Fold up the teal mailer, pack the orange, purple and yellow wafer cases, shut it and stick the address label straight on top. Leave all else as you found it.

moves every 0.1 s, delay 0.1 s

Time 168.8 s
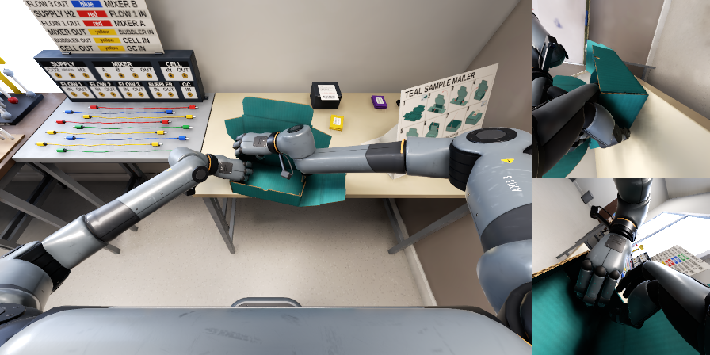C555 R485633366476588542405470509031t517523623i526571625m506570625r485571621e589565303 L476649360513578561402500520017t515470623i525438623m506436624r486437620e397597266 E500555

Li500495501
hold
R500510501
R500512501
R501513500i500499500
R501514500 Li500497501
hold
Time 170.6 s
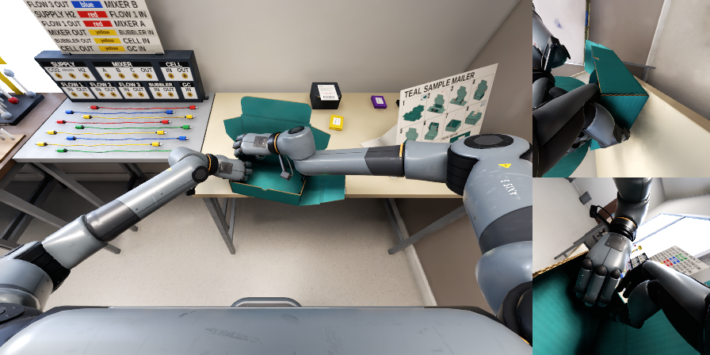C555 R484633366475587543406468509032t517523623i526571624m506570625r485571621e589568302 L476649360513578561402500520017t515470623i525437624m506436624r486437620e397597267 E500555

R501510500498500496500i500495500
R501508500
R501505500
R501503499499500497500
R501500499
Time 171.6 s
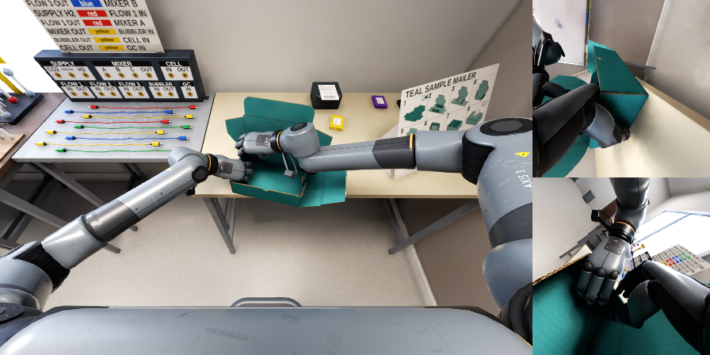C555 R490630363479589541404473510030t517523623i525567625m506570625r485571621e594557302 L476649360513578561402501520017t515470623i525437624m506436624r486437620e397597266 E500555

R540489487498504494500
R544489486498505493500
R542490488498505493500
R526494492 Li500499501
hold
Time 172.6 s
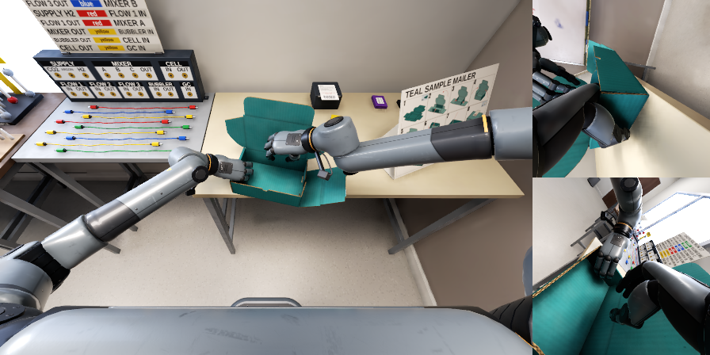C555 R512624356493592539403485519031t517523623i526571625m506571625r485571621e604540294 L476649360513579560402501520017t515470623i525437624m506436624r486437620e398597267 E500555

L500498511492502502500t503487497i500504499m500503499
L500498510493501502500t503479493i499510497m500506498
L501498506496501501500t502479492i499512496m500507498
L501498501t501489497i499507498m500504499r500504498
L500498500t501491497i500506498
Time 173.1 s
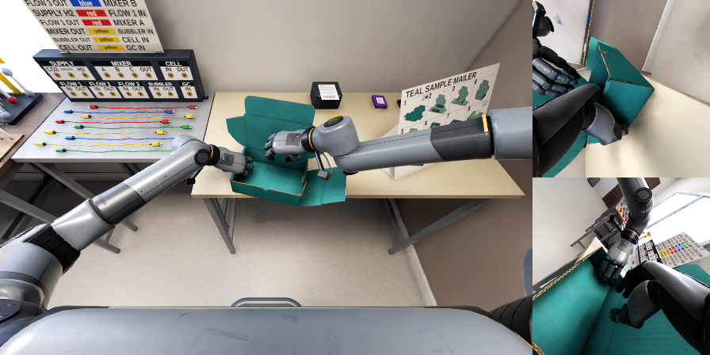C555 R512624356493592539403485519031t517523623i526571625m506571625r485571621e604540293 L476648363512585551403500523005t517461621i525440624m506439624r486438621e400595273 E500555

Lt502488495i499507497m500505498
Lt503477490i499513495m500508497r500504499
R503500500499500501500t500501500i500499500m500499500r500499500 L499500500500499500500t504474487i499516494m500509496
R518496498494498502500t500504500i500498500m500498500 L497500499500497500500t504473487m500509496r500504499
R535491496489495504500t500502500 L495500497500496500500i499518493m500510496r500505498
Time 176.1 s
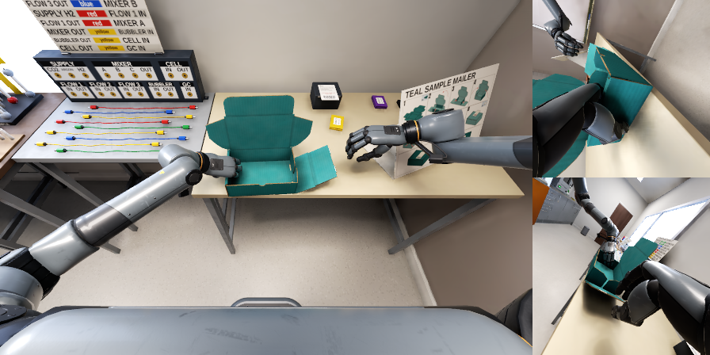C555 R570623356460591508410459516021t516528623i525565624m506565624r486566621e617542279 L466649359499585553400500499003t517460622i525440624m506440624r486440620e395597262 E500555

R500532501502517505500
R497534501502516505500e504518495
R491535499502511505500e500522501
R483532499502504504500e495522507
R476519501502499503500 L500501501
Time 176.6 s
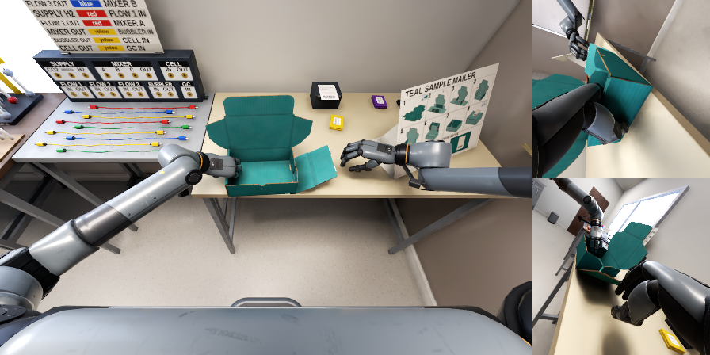C555 R568638357455587520421451536021t516528623i525565624m506565624r486566621e618550277 L466648359499585553400500499003t517460622i525440624m506440624r486440620e394596262 E500555

R473505503502496503500t500497500i500503500m500503500r500503500
R480495503502494503500
R488490503501493503500i500503500m500503500
R493488503501493502500t500496500i500504500m500504500r500504500
R494488503501493502500t500497500m500503500r500503500
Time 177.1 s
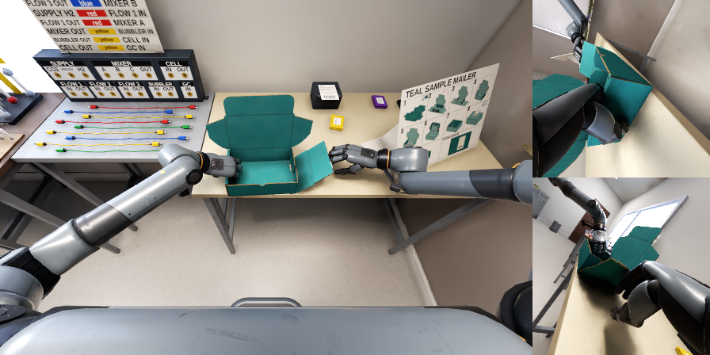C555 R557640358448584518421445528027t516525623i525568624m506568624r485569621e614555283 L466649359499585553400500499003t517460622i525440624m506440624r486440620e395597263 E500555

R493489503501493503500t500494500i501506500m500506500r500505500
R492490504500494503500t500498500i500502500m500503500r500502500
R491491503500494503500t500494500i501506500m500506500r499506500
R490492503501493503500t500497500i500502500m500502500r500503500
R487493505501491503500t500494500i500505500m500506500r499506500 L500501500
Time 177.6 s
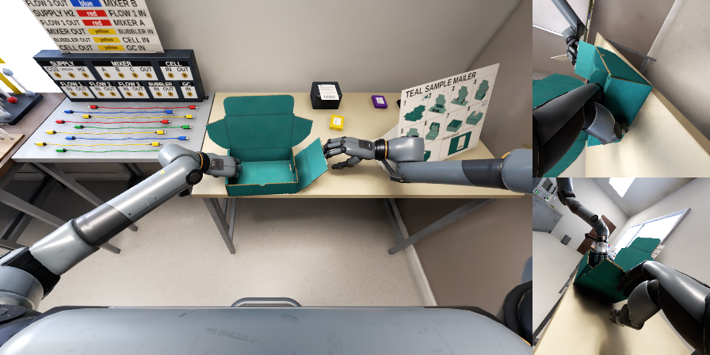C555 R553634360442581512421441517040t516519623i526575624m506575625r485575621e611555287 L466649359500585553400500499003t517460622i525440624m506440624r486440620e395597262 E500555

R485494507500490502500m500504500
R489496505500494501500
hold
Rm500501500
Lt503473486m500510495r500502500
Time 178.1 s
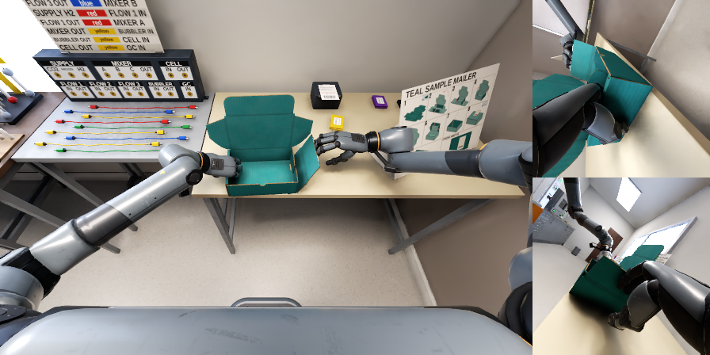C555 R548632361439579507421439508048t516514623i526579624m506579625r484580621e607557291 L467649359500585553400500499003t517460622i525440624m506440624r486440620e395597262 E500555

R499500500t501499500i500502500m500502500r500501500
R494500500500498501500m500501500
R488499500500497502500t500498500i500503500m500502500r500502500
R486498500500497502500t500498500m500502500 Lr500504499
R486498500500497502500t500498500m500503500r500502500
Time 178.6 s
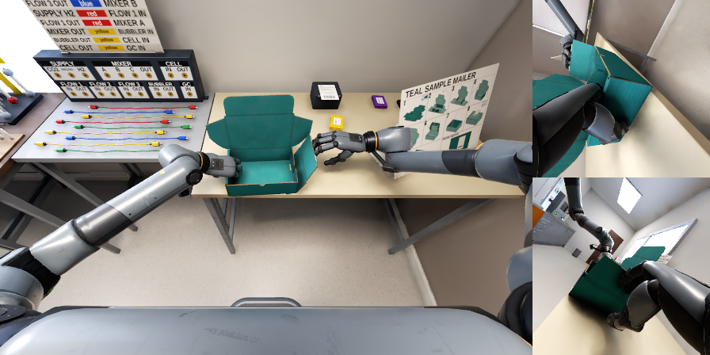C555 R544632361437578505423437506052t517513623i527581624m506581625r484581621e605558293 L466649359500585553400500499003t517460622i525440624m506440624r486440621e395597262 E500555

R486499499500496502500t500498500
R487500499500495501500m500502500
R491500499
Rm500501500
hold
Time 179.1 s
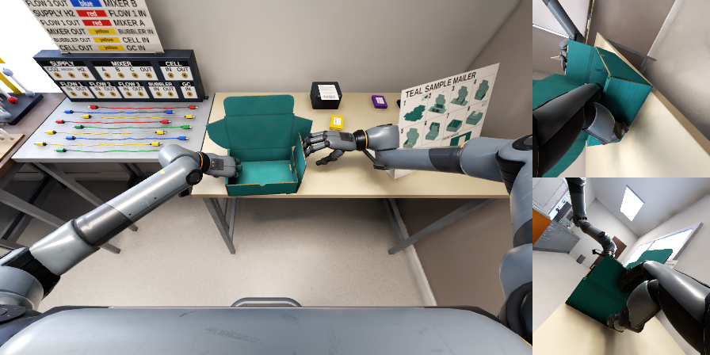C555 R538631361436577501424436501055t517511623i527582624m506583624r484583621e602559295 L466649359500585553400500499003t517460622i525440624m506440624r486441621e395597262 E500555

hold
R491501502500497500500t500499500i500501500m500501500r500501500
R482502504500493500500i500502500m500502500
R477504504500494500500e481505513
R477505503500496499500
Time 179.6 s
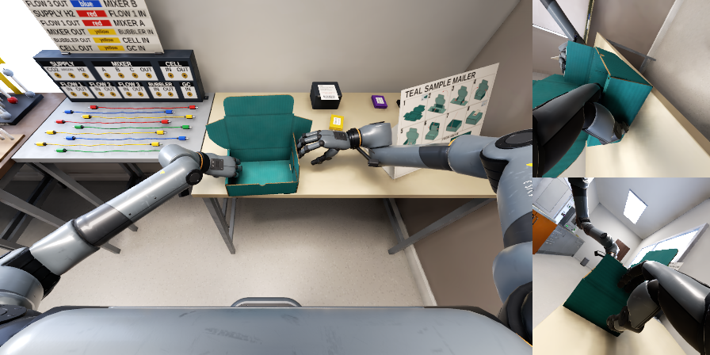C555 R533632362435576497424435497057t517510623i527583624m506584624r484583621e599561297 L466649359499585553400500499003t517460622i525440624m506441624r486441621e395597263 E500555

R478507500m500500501
R478508499500499498500i500501501m500500501
R477508498501500495500i500501501
R479507498501500491500t500501500i500499500m500500501r500499500
R486507499501500486500
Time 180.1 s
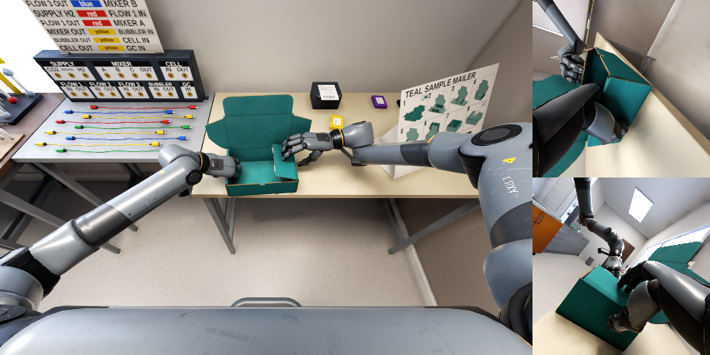C555 R522635362440580496421439494057t517510623i527583625m506583625r484583621e593562301 L466649360499585553400500499003t517460622i525440624m506441624r486441621e395597262 E500555

R492506499501500482500t500503500i500498500m500498500r500498500
R496505500501500481500t500505500i500498500r501494500
R497506500501500481500t501507500i500497500m500498499
R497507500501500481500
R497507500501500482500t500506500i500497500m500497500r500498500
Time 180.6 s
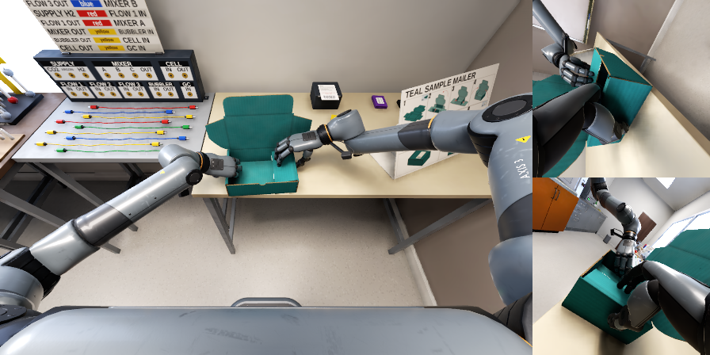C555 R520639361472596498404472493049t517515624i527580625m506581624r485577621e589550305 L466649360499585553400500499003t517460622i525440624m506441624r486441621e395597263 E500555

R498508500501500482500t500505500i500497500m500497500r500497500
R499508500501500483500t500505499i500497500m500497500
R500508500501500487500t500505499i500497500m500496500r500497500
R501507500501500491500t500505499i500497500r500497500
R502507500501500494500i500497500m500497500e497500501
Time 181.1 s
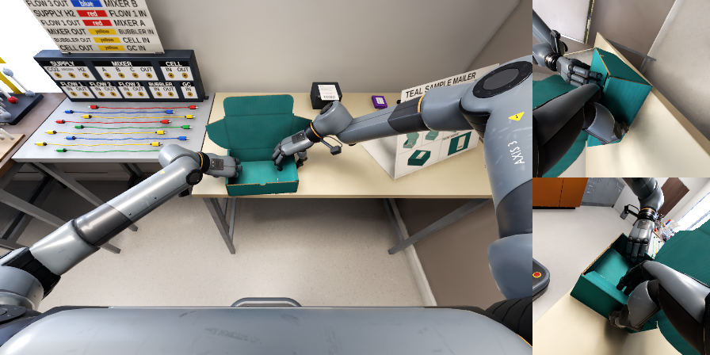C555 R520643361497600500400497493041t517519623i526576625m506577624r485574621e583542308 L466649360500585553400500499003t517460622i525440624m506441624r486441621e395597263 E500555

R503507500503500496500t500504500i500497500m500497500r500497500e503504499
R504509500506500498500t500504500
R505509500508500500500t500504500i500497500m500498500r500498500
R505509500508499501500t500504500i500496499m500498500r500498500
R504507500508499501500t501504500m500498500r500497500
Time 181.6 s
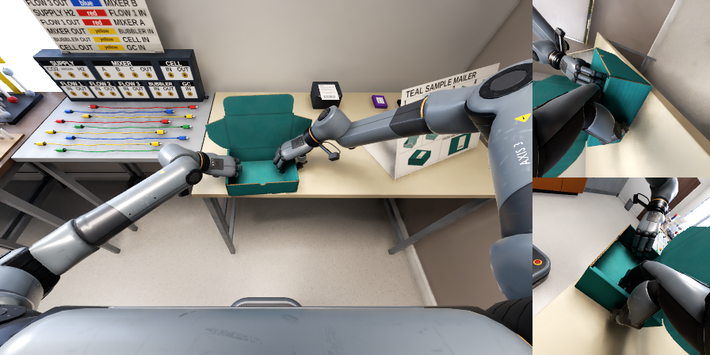C555 R522646362502600510400502493033t517524623i526573625m506573624r485570621e585543307 L466648360500585553400500499003t517460622i525440624m506441624r486441621e395597263 E500555

R504505500507500501500i500497500m500498500
R503503500506500501500t500502500i500498500m500498500r500498500
R503503500505500501500t500503499i500497500m500497500r500498500
R503502500505500501500t500504499i500496500m500497500r500499500
R504502500505500501500t500505499i500495500m500497500
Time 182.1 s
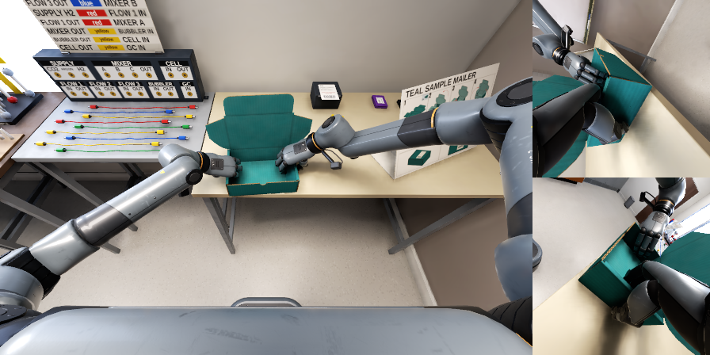C555 R523648362499598521400501493026t517528622i526571624m506571624r486568621e590545305 L467648359500585553400500499003t517460621i525440624m506441624r486441621e395597263 E500555

R504503501504500501500t500505499i499494499m500497499r500499500
Rt501506499i499493499m500496499r500498500
R503503501501501500500t501506499i499492499 Lt504474487i498519492
Rt501507498m500496499r500498499
Rt501508498i499491498m500495499r500497499
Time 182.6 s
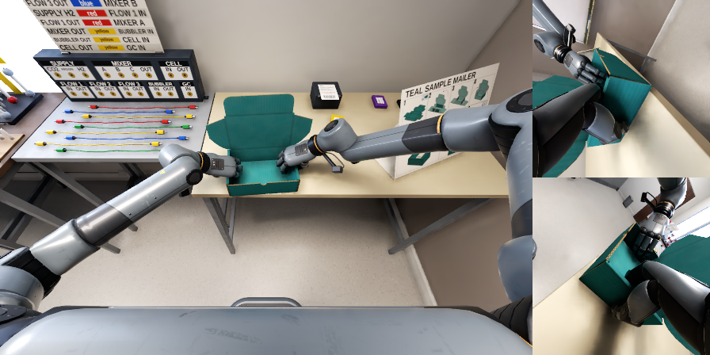C555 R523648362498597526400500493024t517530622i526570625m506570624r486567621e594547303 L467648359500585553400500499003t517460621i525440624m506440624r486441621e395597263 E500555

Rt501509498
R502502501t502510497r500498500
Rt502511497i499491498
Rt502514496i499489497m500494498
Rm500493498r500497499
Rt502515495i499488497
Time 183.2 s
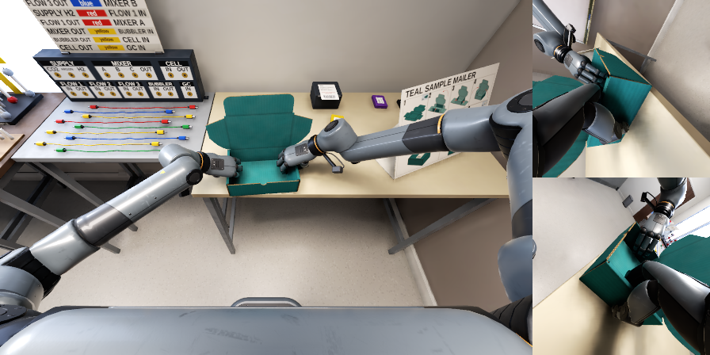C555 R523648362498596526400500493022t517531622i526569624m506568624r486566621e594547303 L467648359500585553400500499003t518460621i525440624m506440624r486441621e395597263 E500555

Rt502516495
Rt502517494i499487497
Rt503518494m500493498
hold
Rt503520493i499486496
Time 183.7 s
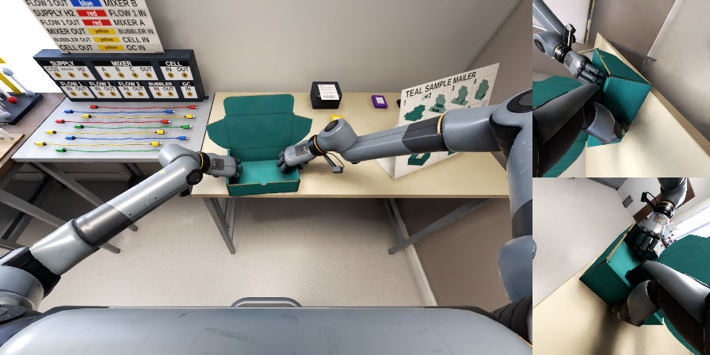C555 R523648362498596526400500493021t517531622i525569624m506568624r486566621e594547303 L467648359500585553400500499003t518460621i525440624m506440624r486441621e395597263 E500555

hold
Rt503522492i499485496m500492497r500497499
Rt503523492i499484496m500491497
Rt504524491i499483495m500491497
Rt504525490i499484495m500491497r500497500
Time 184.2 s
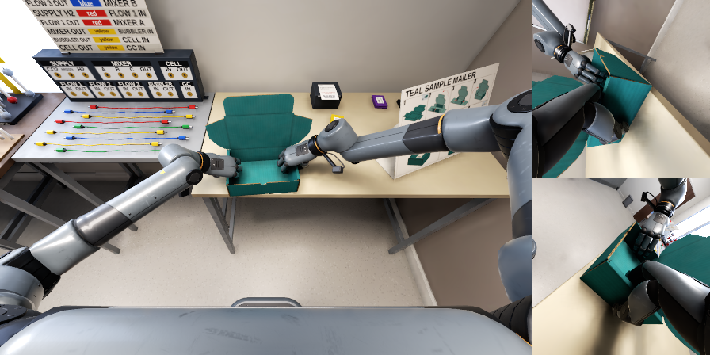C555 R524648362498596526400500493015t517534622i525565624m506565624r486564620e594547303 L466648359500585553400500499003t518460621i525440624m506441624r486441621e395597263 E500555

hold
Rt504524490i499485496m500492498r500497500
Rt504521491m500494499r500497499
Rt504523490i499486495m500493498r500497499
Rt504525488i499485494m500492497
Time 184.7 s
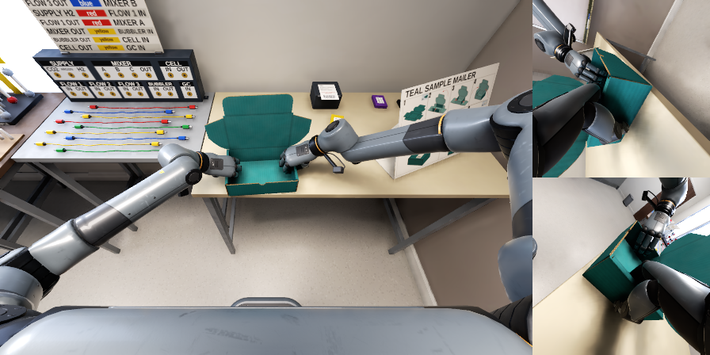C555 R524648362498596526400500494004t517539621i525559623m506560623r486561620e594547302 L466648360499585553400500499003t517460622i525440624m506441624r486441621e395596263 E500555

Rt504526488i499484494m500491497
R498501500501499500500t504524489i499486495m500492497r500498500
R497502500507499501500t503519493i499489497m500494498r500499500
R497503501514500501500t503516494i499491497m500495498
R498503501517500501500t503514495i500493497m500496498
R498504502518500502500t503513495i500494498
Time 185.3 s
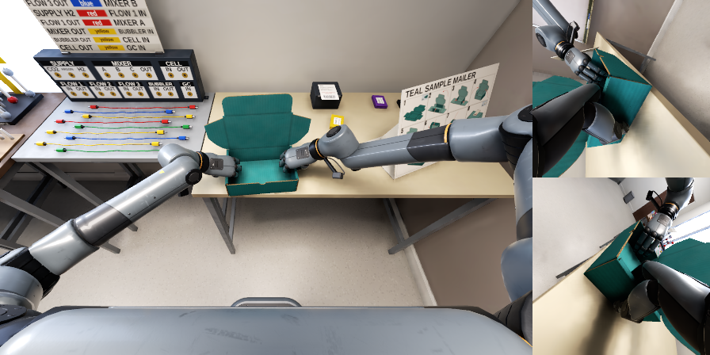C555 R524648363497591542400500493004t517538622i525558623m506560624r486561620e600552298 L466648360499585553400500499003t518460622i525440624m506441623r486442621e395596263 E500555

R498505502519500502500t503512496i500495498
R498506501519499501500t502511496i500496499m500497499
R498506500519499501500t502511497i500497499r500500501
R499506500518500502500
R500505500512500502500r500499500
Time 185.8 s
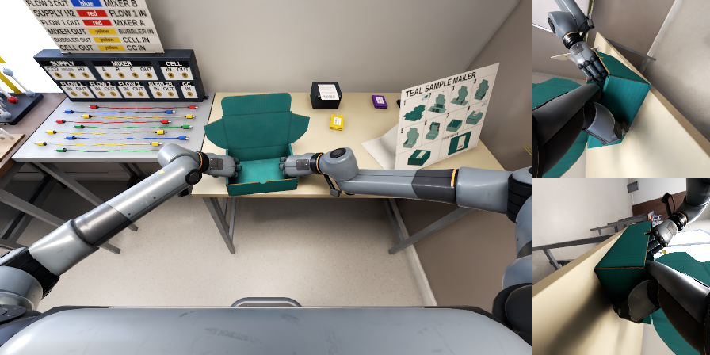C555 R523648364495572570400500493005t518536622i525558623m506559623r486561621e609573284 L466648360499585553400500499003t518460622i525440624m506441623r486442621e395596263 E500555

Ri500496499m500498499r500498499
Rt501511496 L502502501
hold
R500506500504499500500r500499500
hold
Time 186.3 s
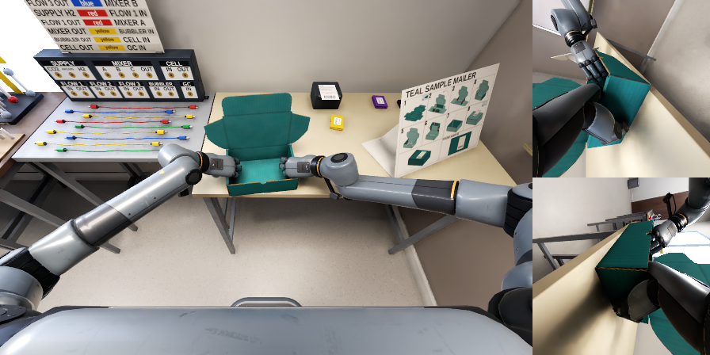C555 R524648364496571571400501494005t518537622i525558623m506560624r486560621e609573283 L466648360499585553400500499003t518460622i525440624m506441623r486442621e395597263 E500555

Ri500494498m500496499
hold
R499506501504499501500t501514495i499493498r500498499 L502501502
R499505502500500501500t502524490i499487495m500493497r500497499 L502501508502501500500
R498505504496502501500t503529486i499484493m500491496r500496499 L503501515505501500500t502474487i499519491m500509496r500502500
R497503506493503501500t504530485i499484493m500491496 L503501520507500500500
R496502506492503501500 L503500520507500500500
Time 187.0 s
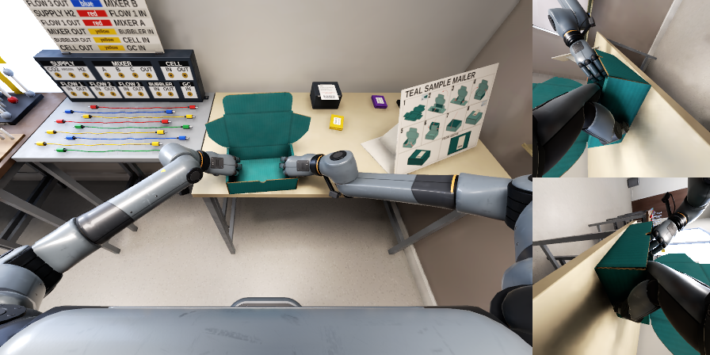C555 R524649365498574567400501496004t517537622i524557623m506558623r486559620e608570286 L466648363499583556400500500003t518460622i525441624m506441624r486441621e396597264 E500555

R496502504494502501500 L503500513505500500500i499517492r500504499
R497503501t505530485i499484493 L503499506
L503499501
Lt504472486i499516493r500506498
Rt505528486i499485493 Lt504474488i499515494m500508496
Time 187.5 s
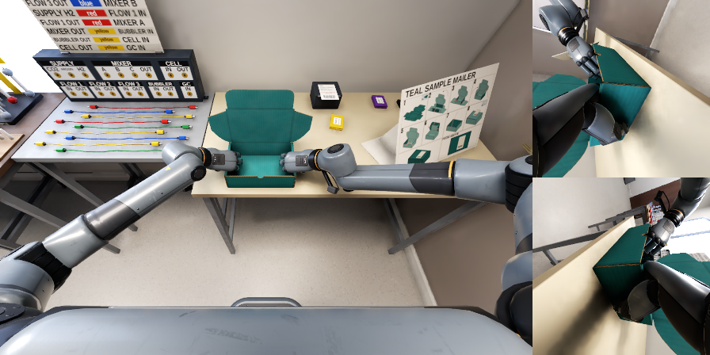C555 R524648366500579562400500500003t517538622i524557623m506558623r486559620e606565290 L466648368499579561400499499004t516462622i525442623m506441624r486441622e398598266 E500555

Rt504523490i499488495m500494498r500499500 Lt503479491i499512495m500506497r500505498
Rt503517494i499491497m500496499 Lt502484494i499509497m500504498r500503499
Rt501507498i500497499m500498499 Lt501494498i500503499m500502499r500501500
R497503500t499500500i500500499m500500499r500500499 L502499501t500500499i500499500m500499500r500499500
Rt500500499i500501500m500501500r500501500 Lt500500499r500499500
R498502500t500500499i500502500m500502500r500503500 Lt500500499i500498500m500498500r500498500
Rt501500499i500503500m500503500r500503500 Lt500501500i500498500m500497500r500497500
Rt501499500i500505501m500503500r500504500 Li500498500r500497500
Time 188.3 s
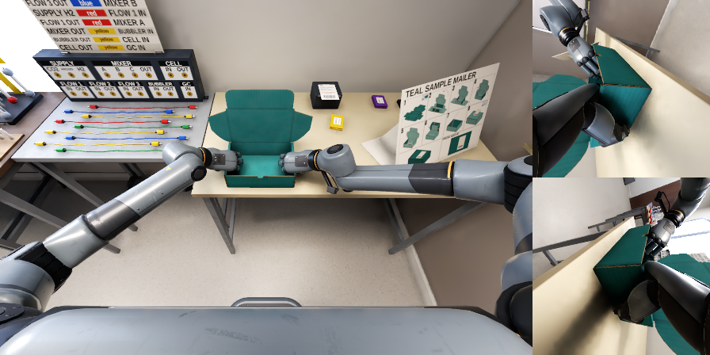C555 R523649366499579561400500499008t516534622i525558623m506559623r486560620e606565290 L467648368499579561400499499010t517466622i525440623m506440624r486440622e398598265 E500555

Rt501499500 Li500499500
Rt501497500i501507501m500503500r500503500 L500499500t500501500i500499500m500498500r500497500
Rt500494501i501511502m500505501r500504500 Lt500506500i500496500m500496500r499493499
Rt500494501i501513502r500504501 Lt500508501i500495501m500496501r499495499
Ri501513502m500503501 Lt500506501m500497501
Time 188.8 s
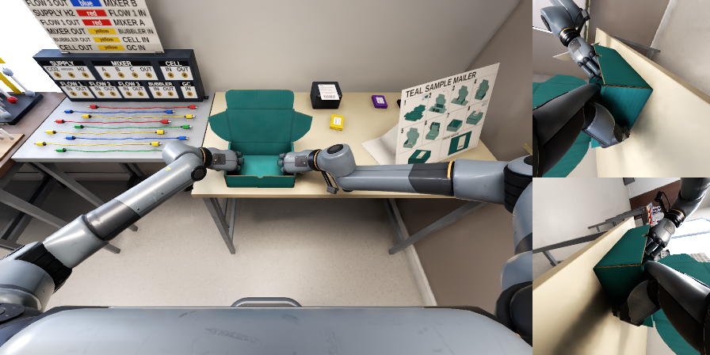C555 R523649366499579561400500499016t517531623i525562623m506564623r486565620e606565290 L467648368499579561400500499015t517468622i525438623m506436624r486435622e398598266 E500555

R499499499t500497501i501513502m500503501r500503500 L500499499t500504501i500496501m500496501r500498500
R499488490t500496500i501513501m500504500r500504500 L499487490t500503500i500495500m500496500r500497500
R499474479t500497500m500503500r500503500 L499472478t500501500i500497500m500498500r500499500
R500464472t500495500i500501500m500505500r500505500 L500464471t500505500i500495500m500495500r500496500
R501462470i500495500r500503500 L499463470500500499500t500502500i500498500m500498500r500498500
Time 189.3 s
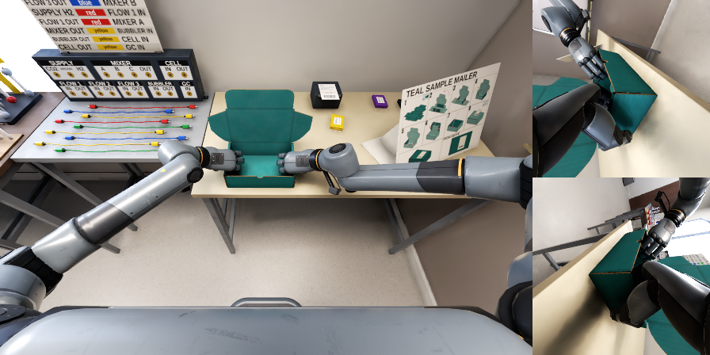C555 R523641359499579561400499499034t517524623i526579625m506570624r485571621e610556287 L467640361499579561400500499029t516476623i526430624m506430625r485430621e392595259 E500555

R506465473497501501500t500494500i500497500m500506500r500505500 L495466474499499499500t500507500i501494500m500494500r499494500
R513470478494502503500t500497500i500498500m500503500r500502500 L489470478498497499500t500502500i500498500m500498500r500498500
R522477484490504506500t500496500i500501500m500503500r500504500 L477476484495492497500t500507500i501493500m500493500r499494500
R531483489487506508500t500498500r500502500 L465480488493488496500t500502500i500498500m500498500r500499500
R535486492485506509500t500497500i500502500m500503500r500503500 L459482490493487496500t500507500i501494500m500494499r499494500e484480475
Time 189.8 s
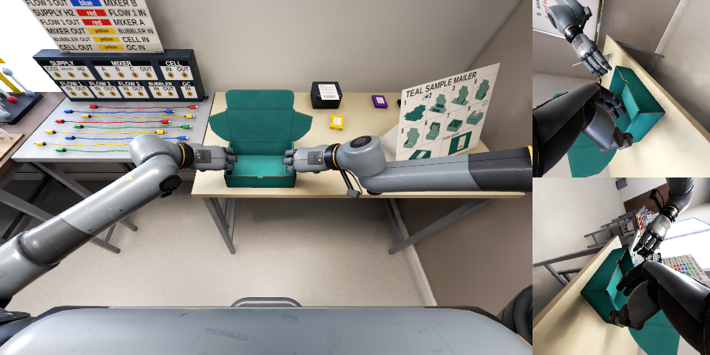C555 R529626348497584555400495503041t517518624i526576625m506576624r485576621e617542279 L461625350498581559400502493041t516481623i526425624m506424625r485424621e385589252 E500555

R535488493485506509500m500501500r500501500 L457483490492486496500t500502500i500499500m500499499r500498500e486479474
R535488494485506508500t500498500i500502500m500502500r500502500 L456484491492486495500t500507500i501494500m500494500r499493500e488478475
R535489494484506508500 L456484492492486495500t500502500i500498500m500499500r500498500
R535489494484507509500t500498500i500502500m500502500r500502500 L456484492492486496500t501506500i501493500m500493500r499494500
R535489494485507509500e506497481 L456484491492486496500t501501500i500499500m500499500r500499500
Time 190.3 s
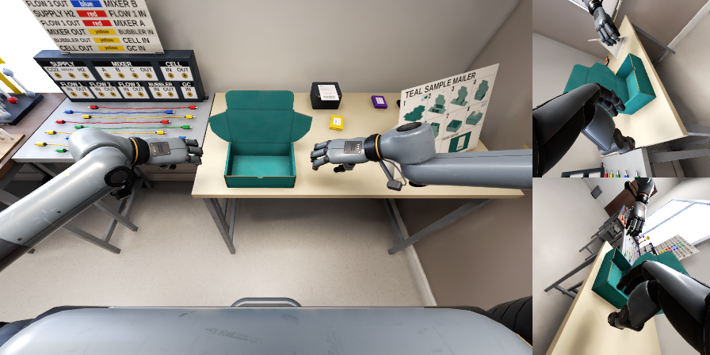C555 R547620343487594531403481517047t517515624i526578625m506579625r485579621e621531267 L438616344493589546406509468054t516489623i527418624m506418624r484418621e377577238 E500555

R536489493485506509500t500498500i500502500m500502500r500502500e506502482 L456484491492486496500t500506500i501494500m500494500r499494500
R535491493485506508500t500498500e505502485 L456484491492486496500t500502500i500499500m500499500r500499500
R522494496490504505500e503502492 L456484491492485496500t500507500i501494500m500493500r499494500
R508498499 L455484491492485496500t500501500i500499500m500499500r500499500
L454484492492486496500t500506500i501494500m500494500r499494500
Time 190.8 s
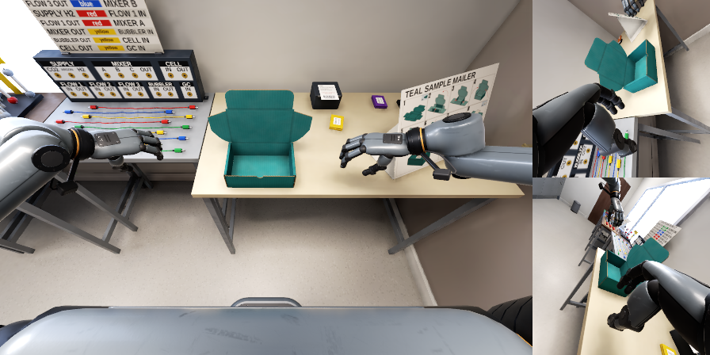C555 R563615339475596509409474533051t517513624i527580625m506581625r484581621e623530259 L415607338490595530418510443065t517494624i527413624m506413624r484413621e375570226 E500555

L454484492491486495500t500502500i500498500m500499500r500498500
L455484491491486495500t500507500i501493500m500493500r499493500
L456484491492486496500t500502500i500499500m500498500r500498499
L456484491492486496500t500506500i501494500m500493500r499494499
L455484491492485496500t500502500i500498500m500498500r500498500
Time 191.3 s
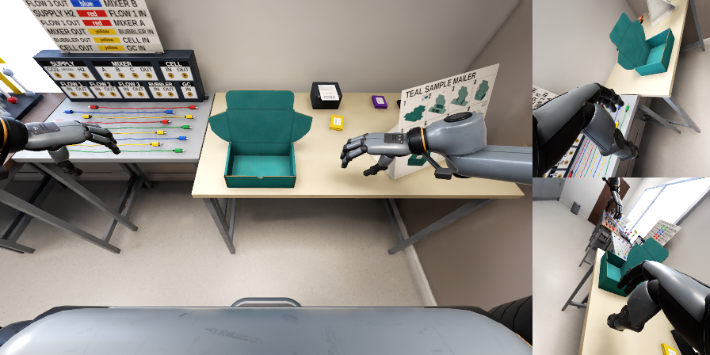C555 R564615339475597508409474533052t517513624i527580625m506581625r484581621e623530259 L389597332494599512439506421079t517501624i528406625m506406624r483406621e376569222 E500555

L455484491492486496500t500507500i501493500m500493500r499493500
L458485491492487496500t500510498i501491499m500490500r499491500
L473490495495491497500r499491500
L490496498
hold
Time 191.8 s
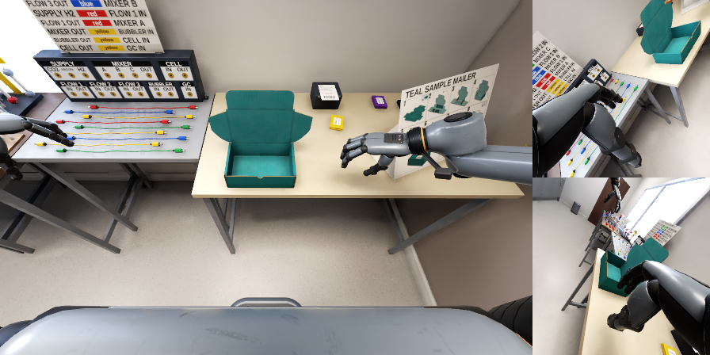C555 R564615339475597508409474533052t517513624i527580625m506581625r484581621e624530259 L370590328501600500457500410096t516512622i529394624m506394625r482394621e375566223 E500555

hold
hold
hold
hold
hold
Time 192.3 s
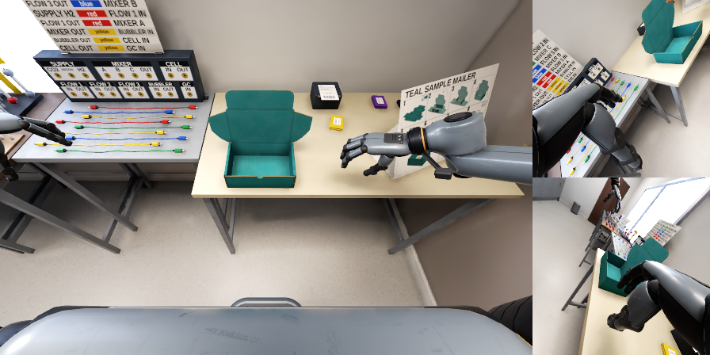C555 R564615339475597508409474533052t517513624i527580625m506581625r484581621e624530259 L370590328500600500457500410096t516513622i529394624m506393624r482393621e375566223 E500555

hold
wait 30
L500499500
R500494500e500494500 L500494500e499492500
R500486500e500486500 L500486500e499483500
R500478499e500480499 L500478500e500479500
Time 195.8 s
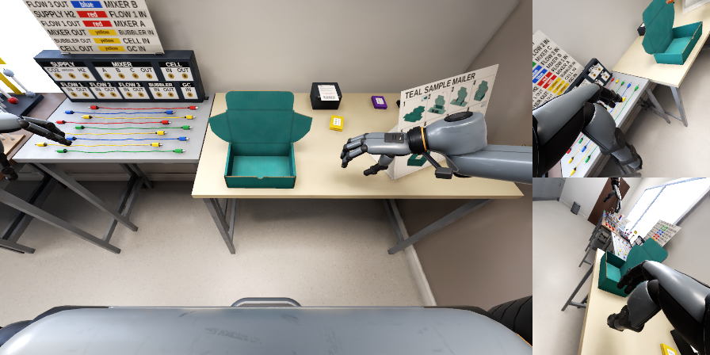C555 R564614339475597509409474533052t517513624i527580625m506581625r484581621e624530259 L370590328500600500457500410096t516513622i529394624m506393624r482393621e375565223 E500555

R501475499e500478498 L500474499e500478501
R501476500e500479499 L500476499e500479501
R500478500e500479500 L500478500e500479501
R500480500e500478501 L500480501e500479500
R500480500e500478501 L500481500e500478500
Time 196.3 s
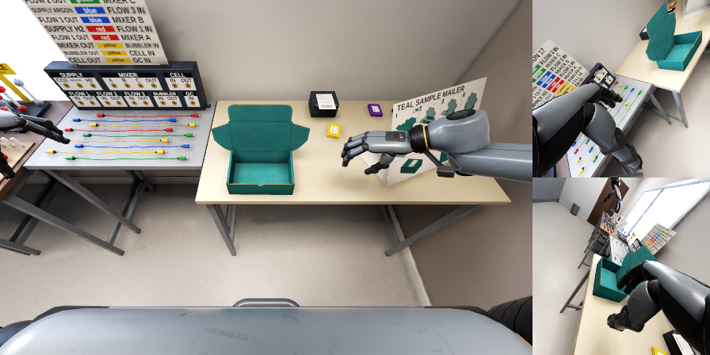C555 R564613339475597508409474533052t517513624i527580625m506581625r484581621e624531258 L370588328500600500457500410096t516513622i529394624m506393624r482393621e374566223 E500555

R500484500e500480503 L500485500e500479499
R500492500e500489502 L501492500
Re500497501
L500500500
hold
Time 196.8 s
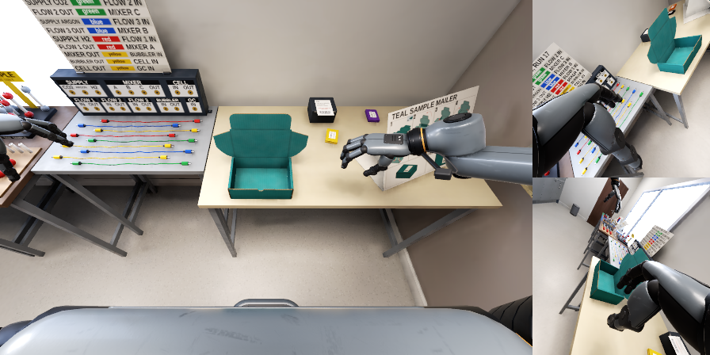C555 R564615339475597508409474533052t517513624i527580625m506581625r484581621e623530259 L370590328500600500457500410096t516513622i529394624m506393624r482393621e375565223 E500555

hold
hold
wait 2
B500500499
B500500494
B500500485
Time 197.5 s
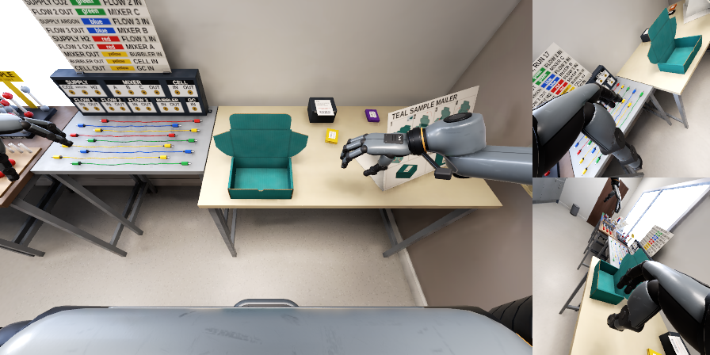C555 R564615339475597508409474533052t517513624i527580625m506581625r484581621e624530259 L370590328500600500457500410096t516513622i529394624m506393624r482393621e375565223 E500555

B500500473
R502500499 B500500463
L502499501 B500500454
L502499501 B500500446
B500500439
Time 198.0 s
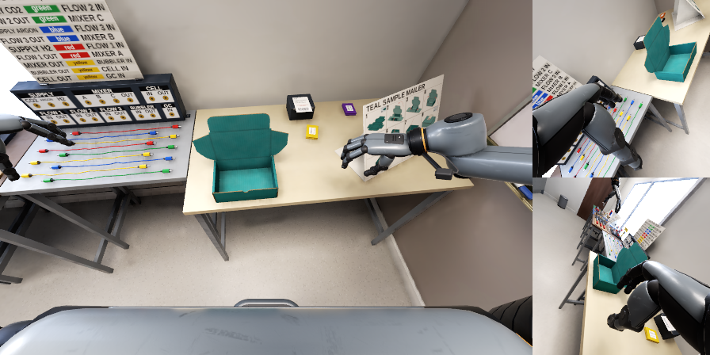C555 R564615338475597508409474533052t517513624i527580625m506581625r484581621e624530259 L370590328500600500457500410096t516513622i529394624m506393624r482393621e375565223 E500555

L501500500 B500500433
R501500499 B500500428
L501499500 B500500423
B500500420
B500500419
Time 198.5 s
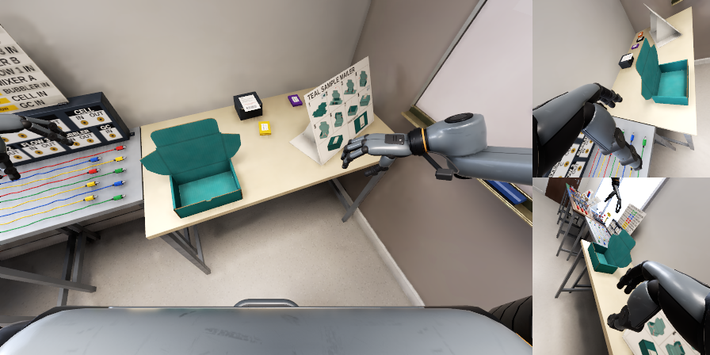C555 R564615338475597508409474533052t517513624i527580625m506581625r484581621e624530259 L370590328500600500457500410096t516513622i529394624m506393624r482393621e375565223 E500555

L500500500 B500500419
B500500420
B500500422
B500500427
B500500432
